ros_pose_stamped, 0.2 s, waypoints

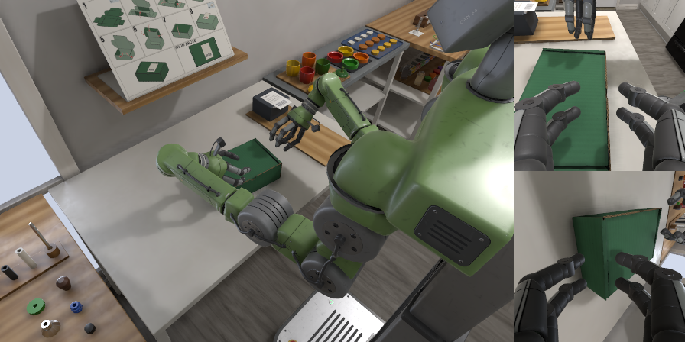R 545 -152 908, 16 68 -71, 14 70 70, 37, tips 18 -25 147, 18 28 146, -18 29 147, -18 -25 146. L 531 59 936, -14 -80 -58, -99 15 3, 46, tips 18 31 147, 18 -32 147, -18 -33 146, -18 31 147. Base. Camera -22 551 1703, 48 -50 -72, -70 -71 3
right_pose: {position: {x: 0.5451, y: -0.1524, z: 0.9079}, orientation: {x: 0.096, y: 0.921, z: 0.375, w: 0.047}}
right_gripper: {position: 0.0370}
right_thumb: {thumb_x: 0.0184, thumb_y: -0.0253, thumb_z: 0.1466}
right_index: {index_x: 0.0184, index_y: 0.0278, index_z: 0.1462}
right_middle: {middle_x: -0.0184, middle_y: 0.0288, middle_z: 0.1465}
right_ring: {ring_x: -0.0184, ring_y: -0.0253, ring_z: 0.1465}
left_pose: {position: {x: 0.5308, y: 0.0590, z: 0.9362}, orientation: {x: 0.583, y: -0.670, z: 0.290, w: 0.356}}
left_gripper: {position: 0.0464}
left_thumb: {thumb_x: 0.0183, thumb_y: 0.0308, thumb_z: 0.1468}
left_index: {index_x: 0.0184, index_y: -0.0316, index_z: 0.1471}
left_middle: {middle_x: -0.0184, middle_y: -0.0325, middle_z: 0.1464}
left_ring: {ring_x: -0.0184, ring_y: 0.0314, ring_z: 0.1466}
base: {forward: 0.0000, left: 0.0000, turn_left: 0.000}

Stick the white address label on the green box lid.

right_pose: {position: {x: 0.5591, y: -0.1870, z: 0.9359}, orientation: {x: 0.197, y: 0.895, z: 0.385, w: 0.109}}
right_gripper: {position: 0.0272}
right_thumb: {thumb_x: 0.0184, thumb_y: -0.0233, thumb_z: 0.1466}
right_index: {index_x: 0.0184, index_y: 0.0248, index_z: 0.1462}
right_middle: {middle_x: -0.0184, middle_y: 0.0258, middle_z: 0.1465}
right_ring: {ring_x: -0.0184, ring_y: -0.0233, ring_z: 0.1465}
left_pose: {position: {x: 0.5383, y: 0.0561, z: 0.9506}, orientation: {x: 0.521, y: -0.724, z: 0.312, w: 0.327}}
left_gripper: {position: 0.0412}
left_thumb: {thumb_x: 0.0183, thumb_y: 0.0298, thumb_z: 0.1468}
left_index: {index_x: 0.0184, index_y: -0.0296, index_z: 0.1471}
left_middle: {middle_x: -0.0184, middle_y: -0.0315, middle_z: 0.1464}
left_ring: {ring_x: -0.0184, ring_y: 0.0304, ring_z: 0.1467}
base: {forward: 0.0000, left: 0.0001, turn_left: 0.000}
